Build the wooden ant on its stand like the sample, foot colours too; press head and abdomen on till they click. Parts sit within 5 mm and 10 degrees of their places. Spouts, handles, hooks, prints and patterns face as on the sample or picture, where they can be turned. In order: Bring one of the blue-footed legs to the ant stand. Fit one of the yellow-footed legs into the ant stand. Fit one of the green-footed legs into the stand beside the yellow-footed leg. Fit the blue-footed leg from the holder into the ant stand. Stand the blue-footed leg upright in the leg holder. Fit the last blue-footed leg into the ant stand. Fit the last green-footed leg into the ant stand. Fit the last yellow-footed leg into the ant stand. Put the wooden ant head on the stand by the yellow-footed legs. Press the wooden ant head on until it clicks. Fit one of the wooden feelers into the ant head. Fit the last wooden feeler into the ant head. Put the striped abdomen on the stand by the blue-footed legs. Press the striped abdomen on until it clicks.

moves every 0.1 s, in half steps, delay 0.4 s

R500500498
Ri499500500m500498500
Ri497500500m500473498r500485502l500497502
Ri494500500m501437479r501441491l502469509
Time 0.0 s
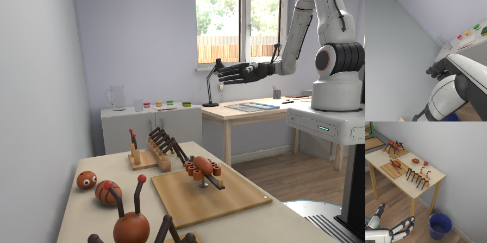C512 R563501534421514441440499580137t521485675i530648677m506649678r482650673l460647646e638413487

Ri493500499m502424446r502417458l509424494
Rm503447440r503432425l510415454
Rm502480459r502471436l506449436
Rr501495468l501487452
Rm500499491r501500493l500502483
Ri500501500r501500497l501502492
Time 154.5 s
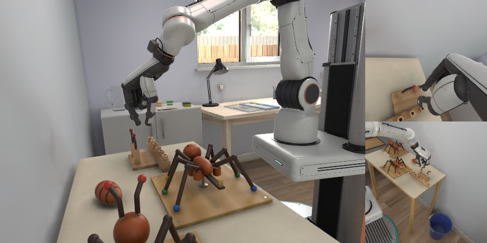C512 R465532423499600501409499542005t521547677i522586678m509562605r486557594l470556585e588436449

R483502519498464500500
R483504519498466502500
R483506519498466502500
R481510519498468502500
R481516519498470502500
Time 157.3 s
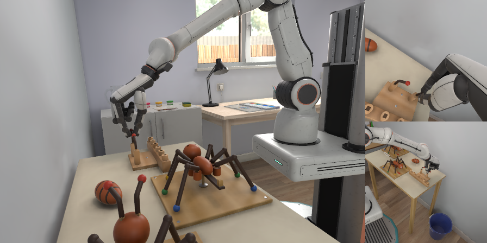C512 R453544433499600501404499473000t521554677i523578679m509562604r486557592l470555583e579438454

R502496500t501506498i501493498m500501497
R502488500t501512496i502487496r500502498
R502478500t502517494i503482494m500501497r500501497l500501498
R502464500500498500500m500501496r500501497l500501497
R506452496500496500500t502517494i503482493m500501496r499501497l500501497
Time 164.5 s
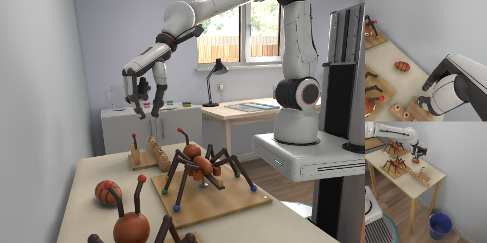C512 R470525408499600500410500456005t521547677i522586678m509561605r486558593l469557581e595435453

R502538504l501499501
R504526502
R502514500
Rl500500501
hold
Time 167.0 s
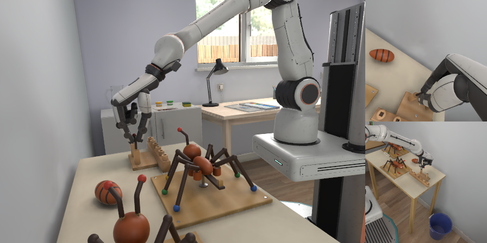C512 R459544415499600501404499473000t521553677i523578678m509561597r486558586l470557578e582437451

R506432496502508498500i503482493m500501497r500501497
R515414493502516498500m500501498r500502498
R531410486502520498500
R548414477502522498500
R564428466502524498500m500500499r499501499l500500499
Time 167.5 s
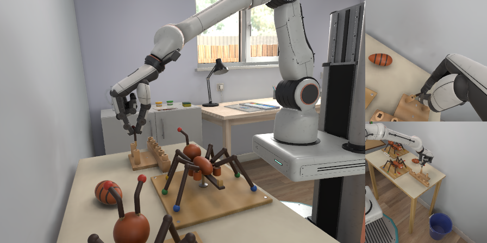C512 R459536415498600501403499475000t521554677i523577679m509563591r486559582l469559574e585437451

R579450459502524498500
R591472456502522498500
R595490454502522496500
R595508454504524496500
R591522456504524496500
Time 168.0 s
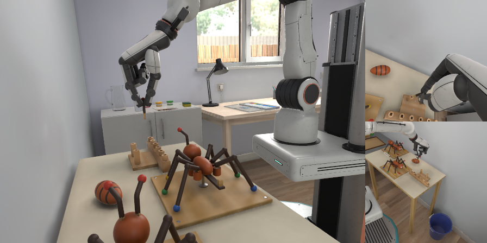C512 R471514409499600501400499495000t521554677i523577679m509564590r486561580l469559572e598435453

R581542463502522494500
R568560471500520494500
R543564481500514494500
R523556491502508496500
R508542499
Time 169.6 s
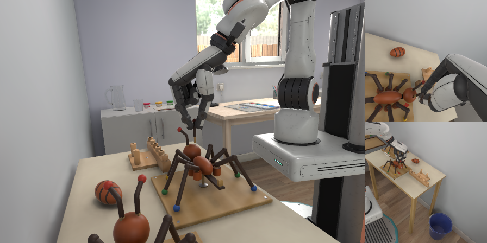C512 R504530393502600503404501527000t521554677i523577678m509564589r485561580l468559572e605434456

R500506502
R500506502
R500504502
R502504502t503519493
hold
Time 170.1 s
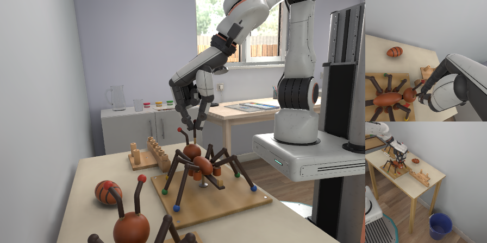C512 R504531393502600503405501532000t521554677i523577678m509564589r485561580l468559572e604434456

hold
hold
R500502502500502500500t504522492i504478492
R500506502t504523491i504478491
R500506500500502498500i504477491
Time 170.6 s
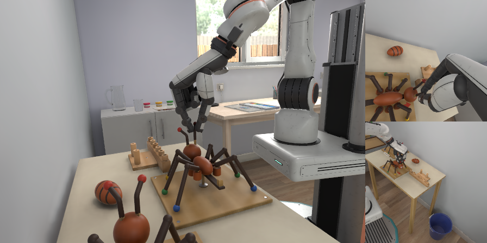C512 R504532393502600503405501532000t521555677i523577679m509564589r485561580l468559572e604434455

R500506500500502498500
R500504502500502498500
hold
hold
hold
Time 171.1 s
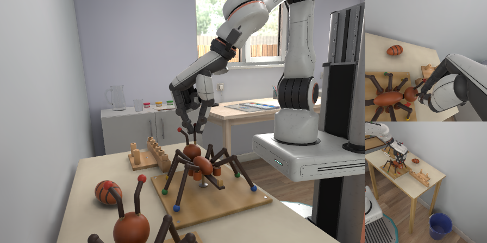C512 R504533393503600503406502534000t521555676i523577679m509564589r485561580l468559572e603434455

R500502500
R500506500
R502508502
R502508502
hold
hold
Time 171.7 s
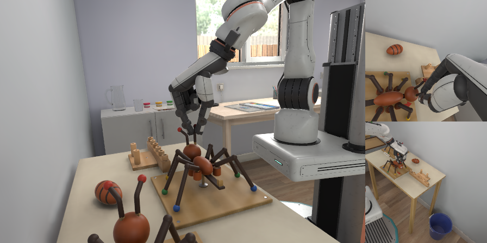C512 R503534393503600503406502534000t521555676i523577679m509564589r485561580l468559572e603434454

Rt503518494i503483493
R502500502t501506498i501494498
Rt500499500i500501500
Rt500499500i500501500
R502500502t500498500i500502500
R502498502t500498500
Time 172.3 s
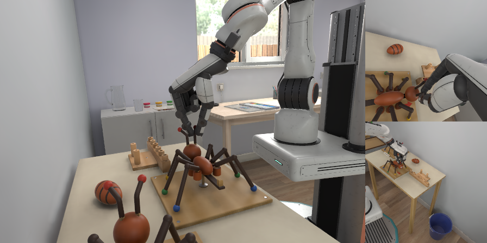C512 R504535393503600503406502534000t521555676i523577679m509564589r485561580l468559572e602434454

R502488500t500495500i499506500m500499502r500499502l500499502
R498476500t500498500i499504500m500500503
R486458493500494500500t501493500i499508499m500501506r500500505l501497507
R471448486500488500500t501489500i499511499m500500507r500498505l501499505
R455458479500478502500t501485500i499515500m499500506r501495506
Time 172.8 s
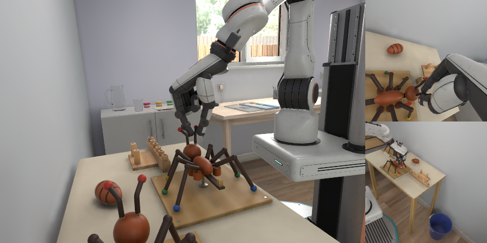C512 R504535393503600503406502534000t520551676i523580679m509564589r485561580l468559572e603434454

R444476474498470502500t500483500i499517500m499497507r500497506l501500502
R438488472498466502500t500485500i500514500m500498506r500498504l501500503
R436492472498464502500t500492500i500509500m500499505r500500503
R438494470496464504500m500500503r500500503l500500502
R438496470496466504500r500501502l500500502
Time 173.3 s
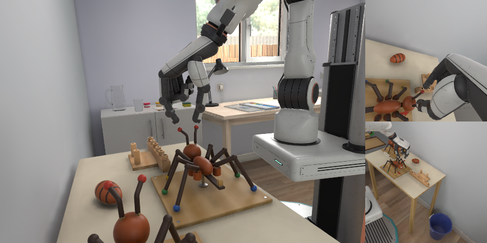C512 R497525389503600504403502523023t521536677i522596678m509564599r486556588l469557579e602434453

R440498472496466504500r500501502
R438500472496466504500l501499502
R438504472496466504500
R438512472496466504500
R442520474496466502500
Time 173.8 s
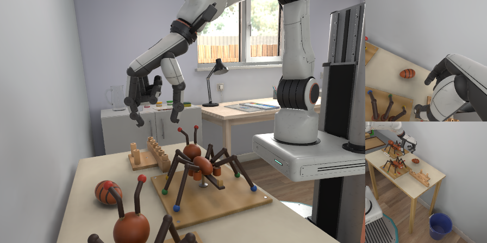C512 R479523381501600504401502490039t521525677i522608678m509562605r486556593l469557583e593435447

R445528476496466502500
R451538479496466502500
R457548481494466504500
R465556486494466502500
R475562490496468502500
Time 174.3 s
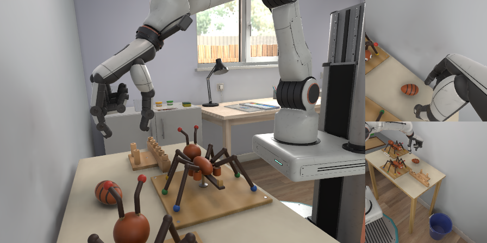C512 R463527373500600504409502458039t521525677i522608678m509562605r486557594l470556584e580439441

R484566495496472502500
R492564497496478502500
R498550502496488500500
R502534502
R502514502498500502500
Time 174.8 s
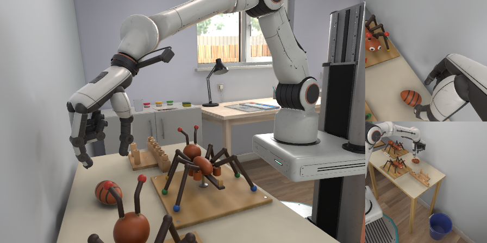C512 R453542368499600502427501431038t521525677i522608678m509562605r486557594l470556584e564446436

hold
hold
hold
R502506500
R502518500
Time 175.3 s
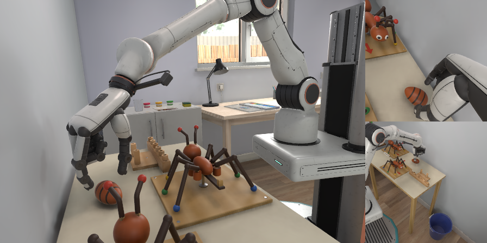C512 R452552368498600500433499426038t521525677i522608678m509562605r486557594l470556584e559450435

R502530500
R502536502t500503500i500497500
R502530502t500506500i500495500
R502522502i500495500
R502508502t500505500i500495500
R502502502t500504500i500495500
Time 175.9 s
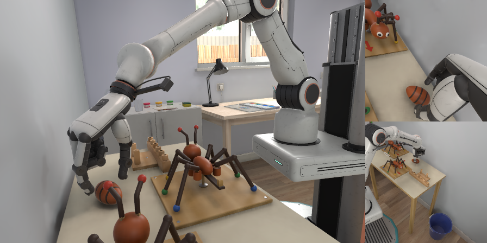C512 R452556368498600500433499426038t521525677i522608678m509562605r486557594l470556584e558451435

Rt500504500i499495500
Rt500499500i499499500
Rt500503499i500496499m500500499r500500499
Rt501507498i501492498m500500496r500500496l500500497
Rt501510498i501490498m500500495l501501496
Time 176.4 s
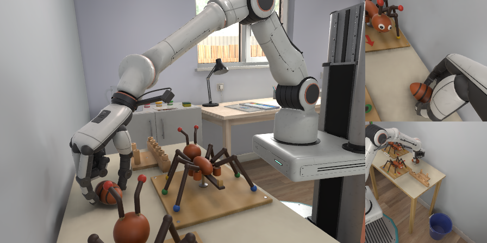C512 R452561368498600500433499426028t521532677i522601678m509561605r486557594l470556584e556452434

Rm500500495r500500496
Rt500510499m500500495r500500496l501501496
Rm500500496r500500496
R502496502m500500496r500501496l500501497
R502496502m500500496r500501496l500501497
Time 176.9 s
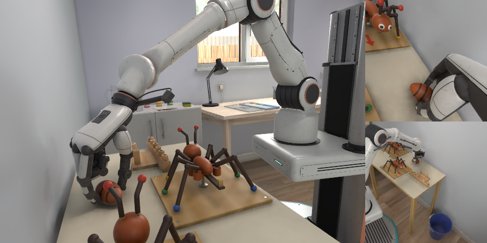C512 R452561368498600500433499426026t521533676i521599678m509562601r486557591l470556582e556452434

Rm500500496r500501496l500501497
Rm500501496r499501496l500501497
hold
Rm500502498r499502498l500501498
R502490500t501518496i502483496m500501500r500503500l501500500
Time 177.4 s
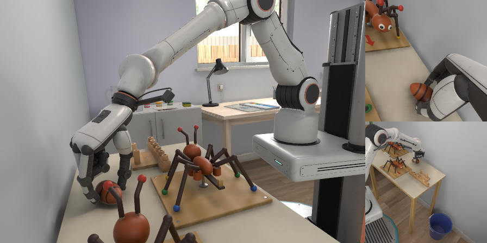C512 R452561368498600500433499426026t521533677i521599678m509562594r486557584l470558576e556452434

R502480500t502529492i504472492
R502464500500502500500t503533490i505468490r500501500
R504446500500504500500t503533490i505467490m500500499r499501499l500500499
R514424499500508500500
R528408496500514500500r500501498
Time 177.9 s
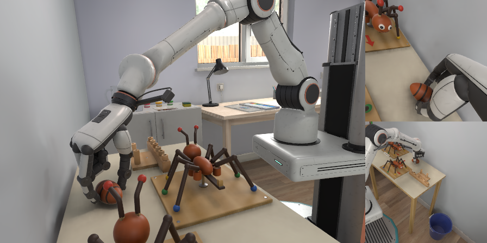C512 R452561368498600500433499426027t521534677i521599678m509564590r486559580l469559573e556452434

R549410491500518498500
R569422489500520498500
R585442486500520498500
R597460482502520500500
R603478483502520498500
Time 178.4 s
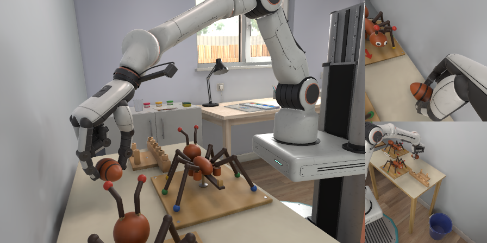C512 R455545367498600500428499430025t521535676i522599678m509564590r485561580l469559573e564446436

R608488481502518498500
R610498481502518498500
R610508481500520498500
R605518483500520498500
R601528485502518496500
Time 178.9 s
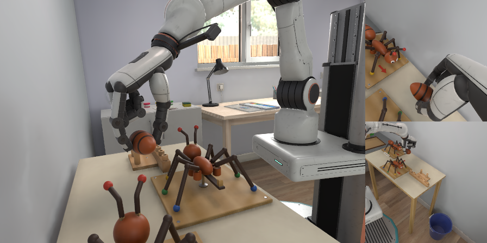C512 R478531362498600499416498446025t521535676i522599678m509564589r486561579l469559572e585438442

R581538487502514496500
R553546494502508496500
R528544498502504496500
R514536501
R504520502
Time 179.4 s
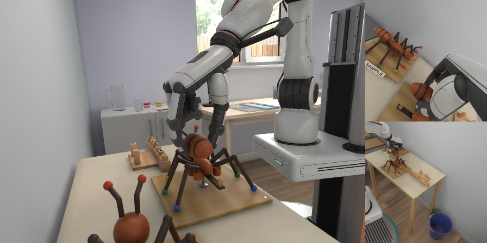C512 R506533357498600499407498462025t521535676i522599678m509564589r486561579l469559572e599435449

hold
hold
hold
hold
R502500502
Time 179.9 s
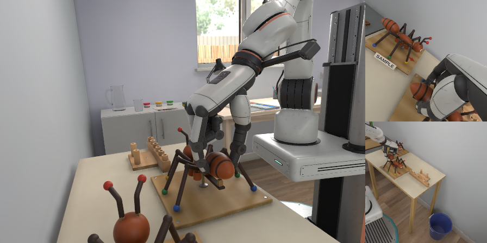C512 R513543355499600500406499466025t521535676i522599678m509564589r486561579l469559572e598435447

R500500502
hold
hold
hold
R500500502498500500500
R500502502498498500500
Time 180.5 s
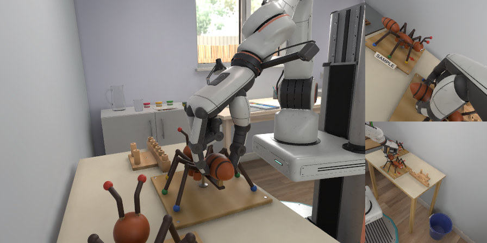C512 R513544355500600500406500466025t521535676i522599678m509564589r486561579l469559572e598435447

R502502502
R502502502
R502504500
R500506502
R500504502
R500502502
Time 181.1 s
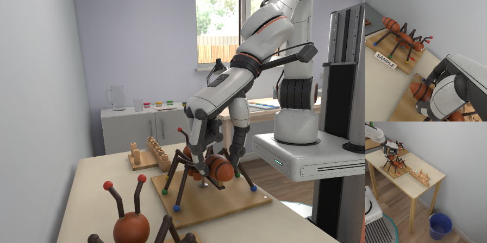C512 R513544355500600499406500465025t521535676i522599678m509564589r486561579l469559572e598435447

hold
hold
hold
R500502502
R502508502
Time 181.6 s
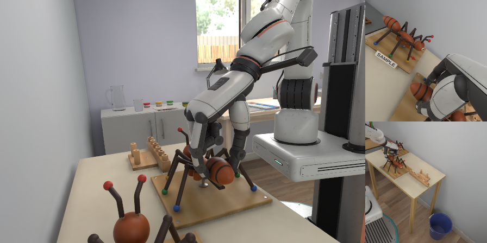C512 R513546355500600499406500465025t521535676i522599678m509564589r486561579l469559572e598435446

R502512502
R500510502498502502500
R500506502
R502504502500500500500
hold
hold
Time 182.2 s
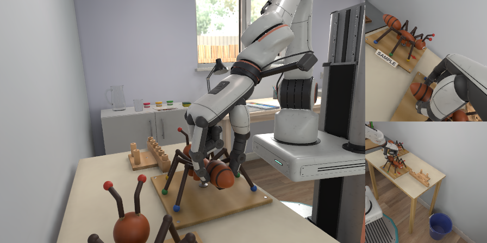C512 R513548355500600499406499466025t521535676i522599678m509564589r486561579l469559572e597435446

R500502502t501525493i503475493
R500500502t500509498i501491498
R500496502t500499500i500501500
R500492502
R500486502t500499500i500501500
R500480502t500498500i500502500
hold
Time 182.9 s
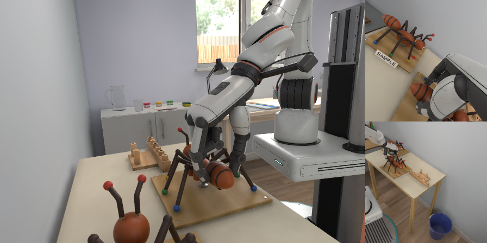C512 R513548355499600499406499466026t521534676i521599678m509564589r486561579l469559572e597435445

R502494502t500497500m500499506r500498505l501498504
Rm500498510l500498504
Rm500498510r500497509l501497505
R500498502t501503500i500498500m500500510r500498510l501498509
R500490502t501509500i500492500
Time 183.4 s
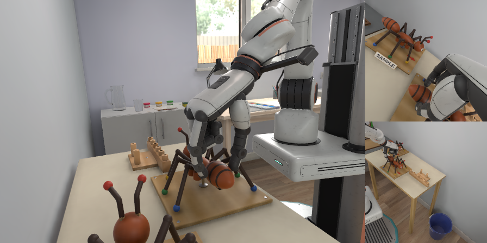C512 R513545355499600499406499466031t521531676i521602678m509564589r486561579l469559572e598435447

R500480502t500512500i500489500
R500480500t500506500i500493500
R500486500t500508498i501491498m500500499r500500499l500501499
R500492502t500499500i500498500m499500500r500500501l500500501
Rt500501501i500498501r500500501l500500501
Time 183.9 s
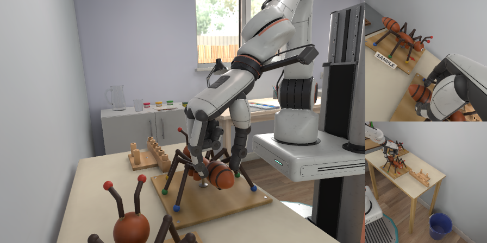C512 R513544355499600499406499466027t521533676i521600678m509562604r486557593l470555583e598435447

Rt500500501m500500501
Rt501505499i501493498r500500499l501500499
Rt500502500i500499499r499500500l501500500
hold
R502504502t500498501
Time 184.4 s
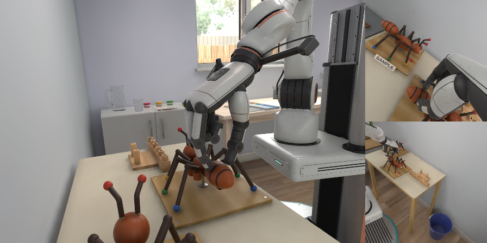C512 R513541355499600499406499466014t521541676i522591678m509562605r486557594l469555585e599435448

R502510502t500504499i500496499m500500498r500500498l500500498
R500516502i500495499m500499495r501500496l501500496
R500522502r501500496
R500526504500500500500t501505499m500500495r500500496l501501496
R502528504m500500496r500500496
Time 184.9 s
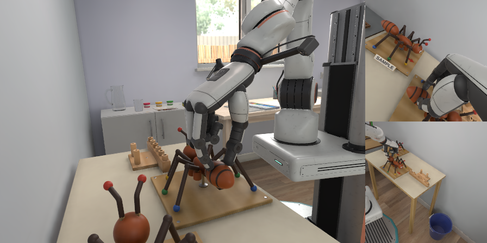C512 R513542355499600499406499466011t521543677i522589677m509562605r485557594l470555585e599435448

R502528504m500500496r500501497l500501497
Rm500501497r500501498
Rm500501499r499502499
Rr499501499
R502526504t501505499
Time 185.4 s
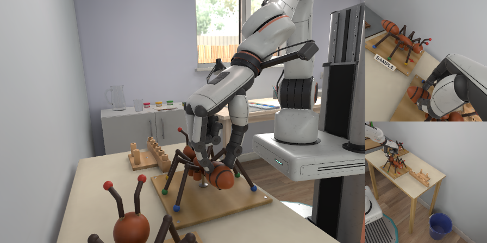C512 R513543355498600498406498466011t521542676i522587677m509562599r486557588l470556579e598435447

R502516504t500502500i500499500r500499500
R502506504t500499500i500501500
R502494504i500501500
R502482502t500499500i500501500
R500474502t500499500
R500466502t500497500i500503500m500499502r500500502l500500502
R502450502t500492500i499510500m500499505r500500503l500499503
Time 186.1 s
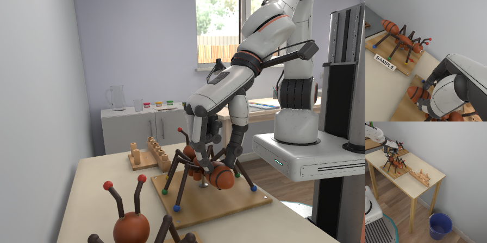C512 R513543355499600498406498466013t521542677i522588677m510563597r486558586l470557577e598435447

R504434504t500487500i499515501m499498505r500500506l501498504
R511428513t500488500i499514501m499499504r500500503l501499504
R519426521m499500503r500500503
R528428528i500503500m500501503r500500502l500500502
R532434530l500500502
